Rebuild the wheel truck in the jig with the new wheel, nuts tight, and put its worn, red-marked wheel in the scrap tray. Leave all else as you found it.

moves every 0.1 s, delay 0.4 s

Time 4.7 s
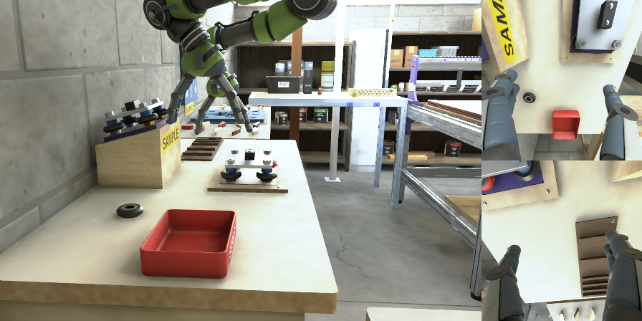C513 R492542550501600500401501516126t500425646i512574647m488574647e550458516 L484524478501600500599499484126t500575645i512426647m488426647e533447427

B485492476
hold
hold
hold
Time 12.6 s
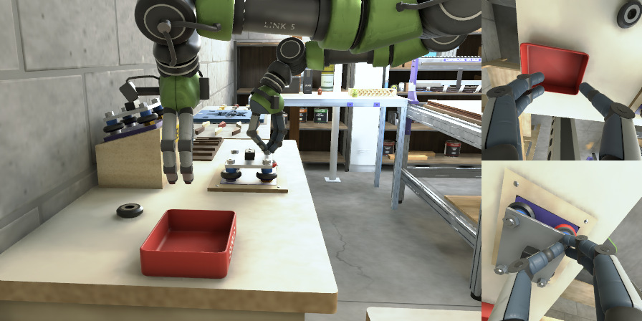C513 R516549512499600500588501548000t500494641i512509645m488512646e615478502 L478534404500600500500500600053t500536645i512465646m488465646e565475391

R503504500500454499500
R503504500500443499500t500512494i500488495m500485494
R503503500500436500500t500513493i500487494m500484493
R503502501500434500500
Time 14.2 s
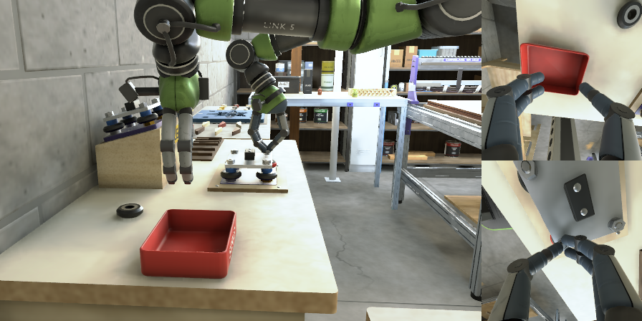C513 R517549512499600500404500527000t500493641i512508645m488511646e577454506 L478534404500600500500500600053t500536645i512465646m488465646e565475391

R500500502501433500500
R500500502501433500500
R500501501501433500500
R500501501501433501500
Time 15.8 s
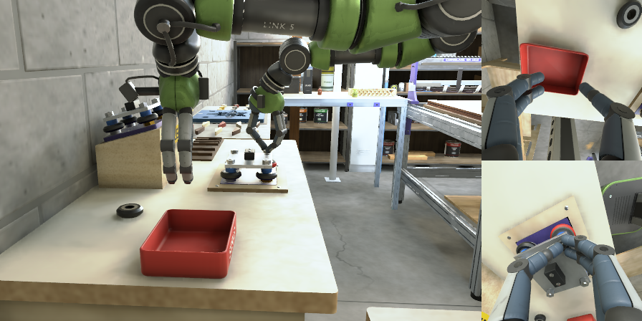C513 R516549513500600500593500464000t500494641i512508645m488511646e617479498 L478534404500600500500500600053t500536645i512465646m488465646e565475391

Rt500516492i500486493m500483492
Rt500506497i500494497m500492496
R501501500500501500500t500492503i500506501m500503500
Rt500486504i500512502m500509501
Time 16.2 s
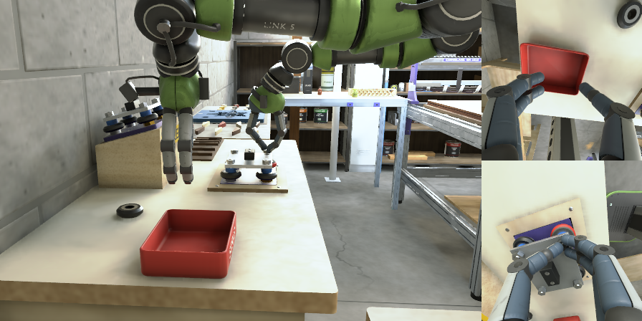C513 R516549513500600501596500472000t500494641i512508645m488511646e618479499 L478534404500600500500500600053t500536645i512465646m488465646e565475391

R501500500500502500500t500483504i500513502m500510501
R502500500500506500500t500484504i500512502m500509502
R502496500499522500500t500494501i500504500m500504500
R502495501499540500500t500500501m500501500
R502495501500555500500t500503500m500499500
R502497501501563500500i500499500
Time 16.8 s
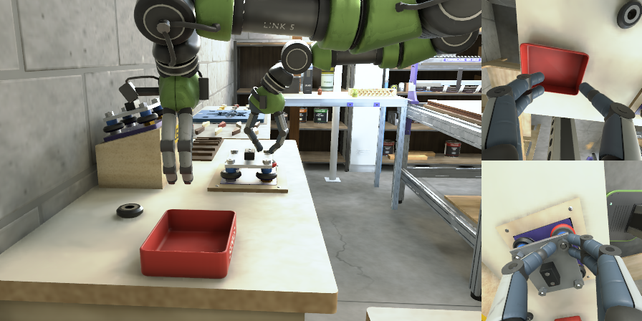C513 R516549513500600501596500471021t500480645i512518646m488519646e618479499 L478534404500600500500500600053t500536645i512465646m488465646e565475391

R501497501501567501500t500501499
R501498501501568501500
R501498501501569501500
R502499501500569500500
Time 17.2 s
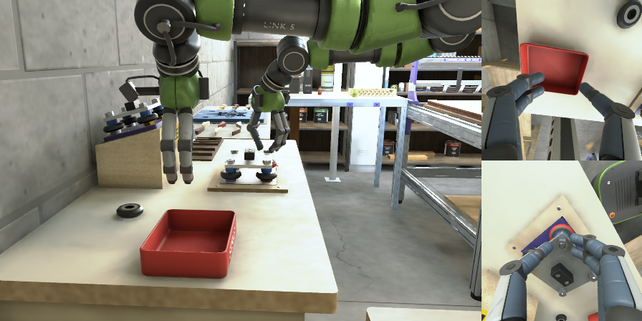C513 R517548513501600499573499432025t500478646i512521646m488521647e616479498 L478534404500600500500500600053t500536645i512465646m488465646e565475391

R502499501500569500500
R503499501500568500500
R503498500500568499500
R503498500500568499500
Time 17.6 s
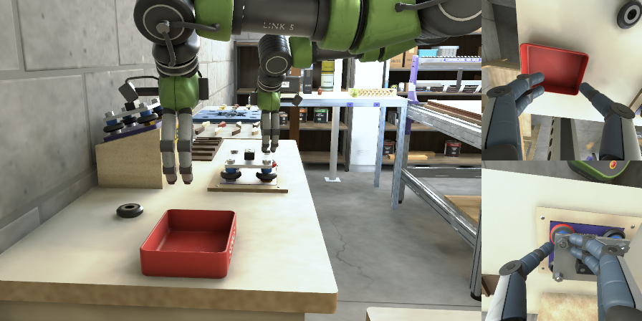C513 R517548513499600500502500400024t500479645i512520646m488520647e604474496 L478534404500600500500500600053t500536645i512465646m488465646e565475391

R502498500499568499500
R503498500500568500500
R503498500500568500500
R503499499500568500500 L502499501
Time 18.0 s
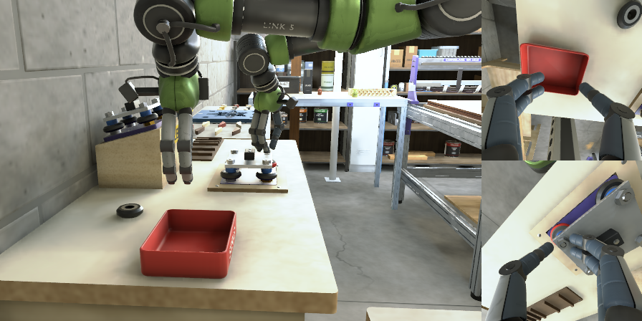C513 R517548513499600500430499429024t500479645i512520646m488520647e589465497 L478534404500600500500500600053t500536645i512465646m488465646e565475391

R502499500499568500500
R501499499499569500500
R501499499499569500500
R502499499499568500500
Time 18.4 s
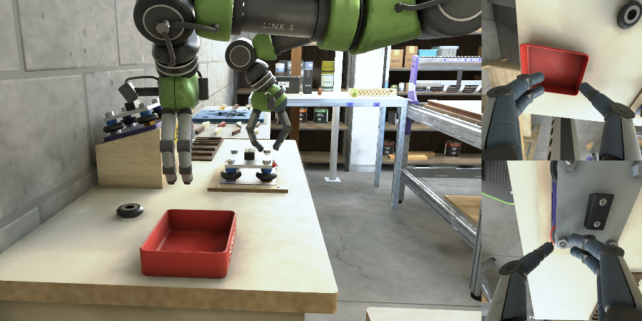C513 R517548512499600501400499501024t500479645i512520646m488520647e579457502 L478534404500600500500500600053t500536645i512465646m488465646e565475391

R502499499499568501500
R501499499499568501500
R501499500499569501500
R501499500499568501500
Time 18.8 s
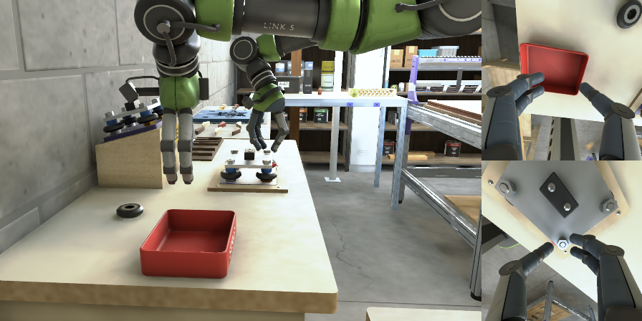C513 R517548512500600501431499572024t500479645i512520646m488520647e583459508 L478534404500600500500500600053t500536645i512465646m488465646e565475391

R501499500499568501500
R500499500499567501500
R500499500499552501500
R500499500499531501500
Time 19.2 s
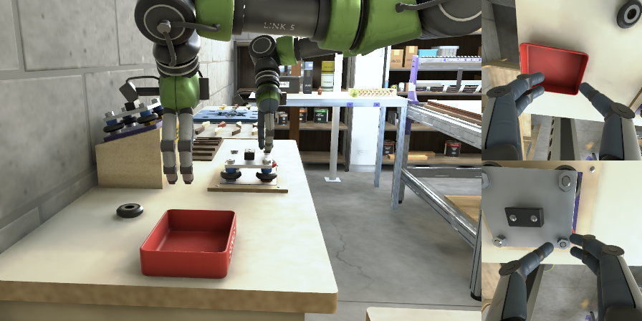C513 R516548512500600501504499600024t500479645i512520646m488520647e597469508 L478534404500600500500500600053t500536645i512465646m488465646e565475391

R501499500
hold
hold
hold
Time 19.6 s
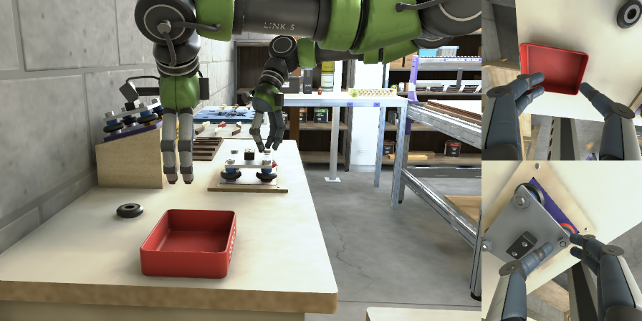C513 R516547512500600500568500573024t500479645i512520646m488520647e610476505 L478534404500600500500500600053t500536645i512465646m488465646e565475391

R501502500t500505500i500495500m500494500
R501505500501499500500t500510500
Rt500504500i500495500
Rt500504500i500495500m500494500
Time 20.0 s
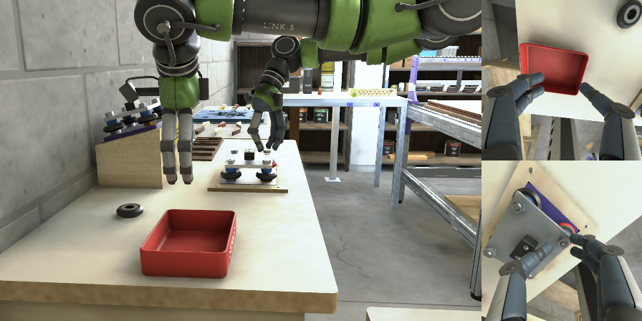C513 R516547512500600500572501569024t500479645i512520646m488520647e612477504 L478534404500600500500500600053t500536645i512465646m488465646e565475391

R501500500500498500500t500503500i500495500
R502500500500493500500t500502499i500499499m500498499
R502500500500475500500t500507497i500495498m500494497
R502500500500455500500t500511494i500492496m500491495
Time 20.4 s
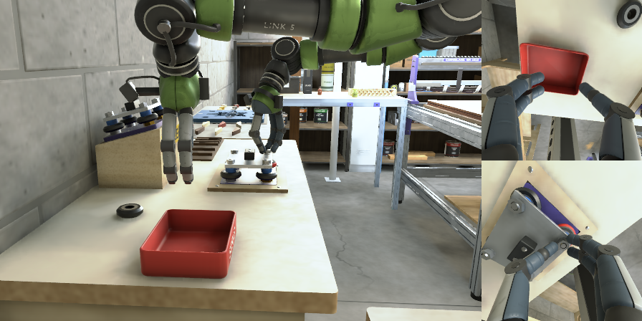C513 R516549512500600501572500570013t500485645i512515647m488515647e612477504 L478534404500600500500500600053t500536645i512465646m488465646e565475391

R502499500500440499500t500512494i500491496m500491496
R503499500500434499500t500512495i500491497
R503498501499432499500t500512495i500491497m500491497
R503498501499431499500t500513495i500490497
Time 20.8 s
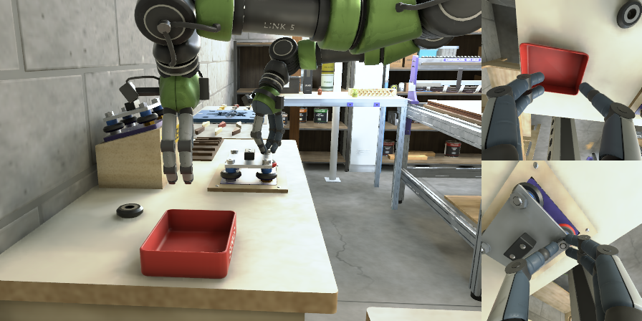C513 R516549512500600501560499580008t500487645i512513646m488512646e610476504 L478534404500600500500500600053t500536645i512465646m488465646e565475391

R503498501499431499500
R503499501500431499500m500491496
R503499501500432499500
R503499502500432499500
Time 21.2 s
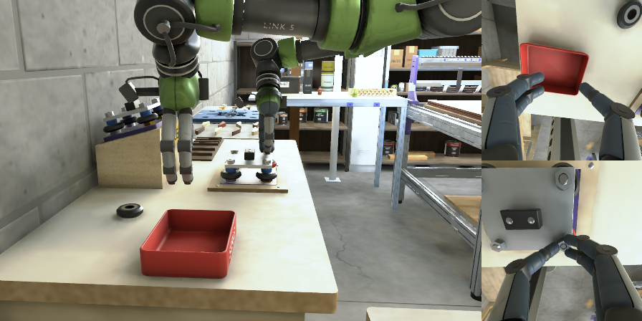C513 R516549512499600501488499599006t500488644i512512646m488511646e597470508 L478534404500600500500500600053t500536645i512465646m488465646e565475391

R502499502501431499500
R502499502501431500500
R502499502501431500500
R502499502501431500500
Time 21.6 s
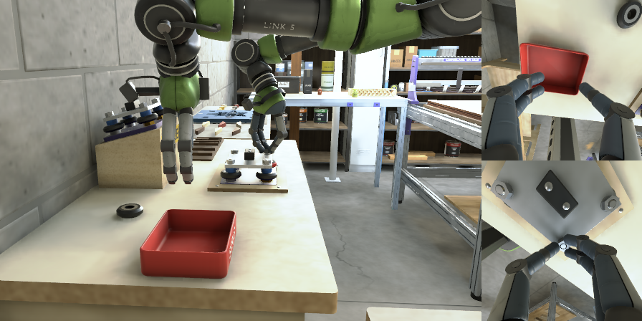C513 R517549512499600500421499561006t500488644i512511646m488511646e583459508 L478534404500600500500500600053t500536645i512465646m488465646e565475391

R501499502501431500500
R501499502501431500500
R501499501501431500500
R500499501502431500500
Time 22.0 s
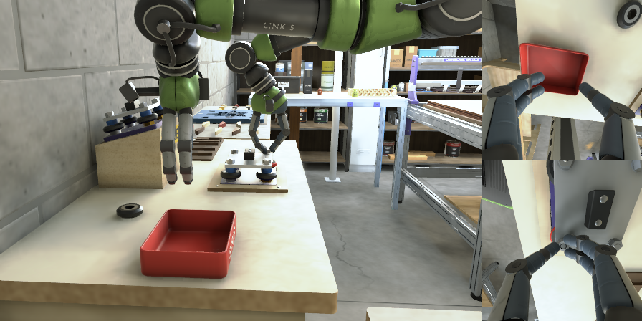C513 R517549512499600499401499486006t500488644i512511646m488511645e577455503 L478534404500600500500500600053t500536645i512465646m488465646e565475391

R500500501502431501500
R500500501501431501500
R500500500501431501500
R500500500501431501500
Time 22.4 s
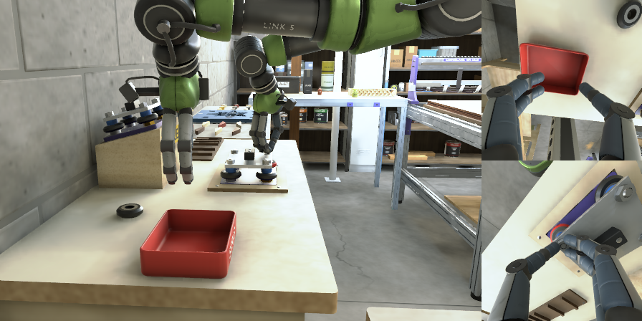C513 R517549513500600499441499419005t500489644i512511646m488511646e587464498 L478534404500600500500500600053t500536645i512465646m488465646e565475391

R501500500501431501500
R501500500500431501500
R501500499500434501500
R501500499500437502500
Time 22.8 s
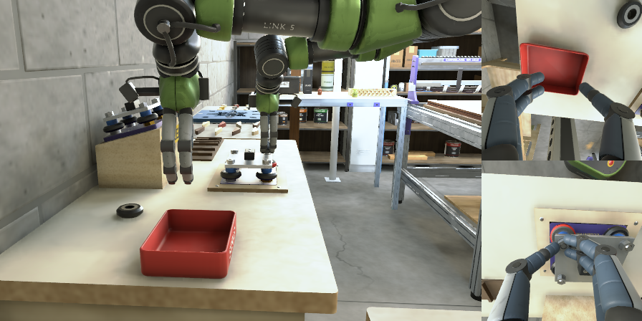C513 R516549513501600499517499401005t500489644i512511646m488511646e601473496 L478534404500600500500500600053t500536645i512465646m488465646e565475391

R501500500500453502500
R501500500500473502500
hold
hold
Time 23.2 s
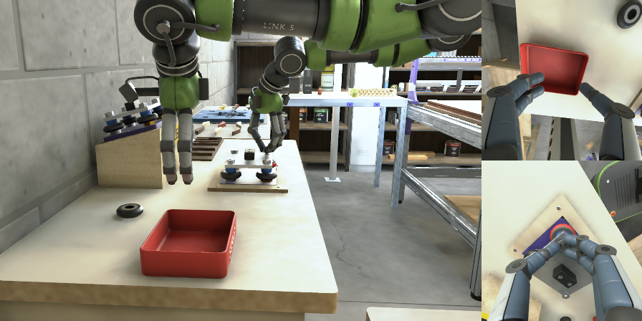C513 R516549513502600500582499443005t500488644i512511646m488511646e614478497 L478534404500600500500500600053t500536645i512465646m488465646e565475391

Ri500490495m500491497
hold
R502500501t500508497i500493497m500494498
Rt500502499i500498499m500498499
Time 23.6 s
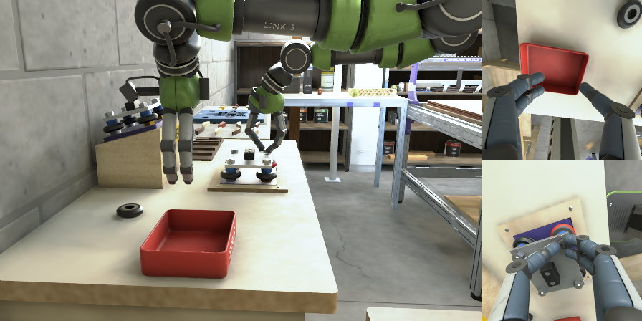C513 R516549512500600501596500472005t500489644i512511646m488511646e618479499 L478534404500600500500500600053t500536645i512465646m488465646e565475391

R502500501500501500500t500499500i500501501m500501500
R502499501500502500500t500498500i500502501m500502500
R502498501500509500500t500497500i500504500m500503500
R502496501500525500500t500496500i500504500m500504500
R502495501500543500500i500504500m500504500
R501495501500557501500i500502500
